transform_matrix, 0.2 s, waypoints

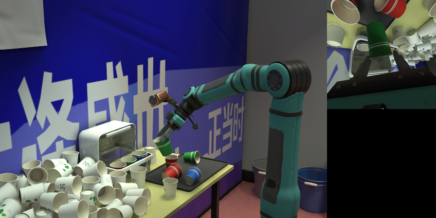R 601 -206 908, 55 37 -75, -56 83 -1, 64. Camera -174 1451 1462, 41 -88 -23, -91 -42 0
matrix: -0.619 -0.560 0.551 0.601 -0.422 0.829 0.367 -0.206 -0.662 -0.005 -0.750 0.908; gripper: 0.064

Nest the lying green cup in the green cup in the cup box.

matrix: -0.469 -0.464 0.751 0.667 -0.247 0.886 0.393 -0.169 -0.848 -0.001 -0.530 0.910; gripper: 0.063
